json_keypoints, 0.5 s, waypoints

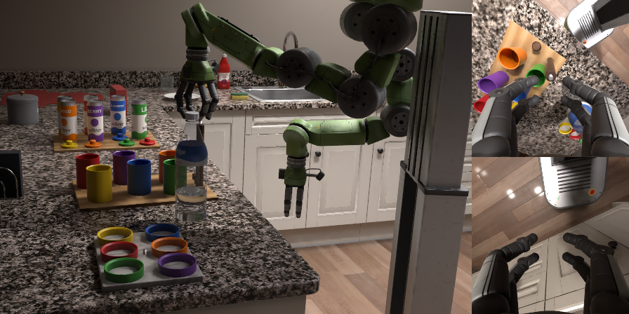R 246 -200 809, 0 0 -100, 12 99 0, 40, tips 18 -28 147, 18 28 146, -18 28 146, -18 -28 146. L 543 -2 1150, 0 0 -100, -81 59 0, 37, tips 18 26 147, 18 -26 147, -18 -26 147, -18 26 147. Base. Camera 388 1614 1471, 3 -96 -26, -100 -3 3
{"right": {"points": [245.2, -200.1, 929.0, 241.9, -229.9, 809.1, 249.1, -170.8, 809.0], "thumb": [18.4, -27.6, 146.6], "index": [18.4, 28.1, 146.2], "middle": [-18.4, 28.1, 146.2], "ring": [-18.4, -28.1, 146.2]}, "left": {"points": [543.4, -2.1, 1270.3, 520.3, 14.8, 1150.4, 566.1, -18.4, 1150.2], "thumb": [18.4, 26.3, 146.8], "index": [18.4, -26.3, 146.8], "middle": [-18.4, -26.3, 146.8], "ring": [-18.4, 26.2, 146.8]}, "base": [0.0, 0.0, 0.000]}

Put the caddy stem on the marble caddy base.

{"right": {"points": [245.3, -200.0, 929.2, 241.9, -230.1, 809.2, 249.3, -170.4, 809.1], "thumb": [18.4, -27.8, 146.7], "index": [18.4, 28.4, 146.3], "middle": [-18.4, 28.4, 146.3], "ring": [-18.4, -28.4, 146.3]}, "left": {"points": [542.4, -1.6, 1227.0, 520.1, 15.8, 1106.9, 566.1, -18.1, 1107.0], "thumb": [18.4, 26.2, 146.8], "index": [18.4, -26.8, 147.0], "middle": [-18.4, -26.8, 147.0], "ring": [-18.4, 26.7, 147.0]}}
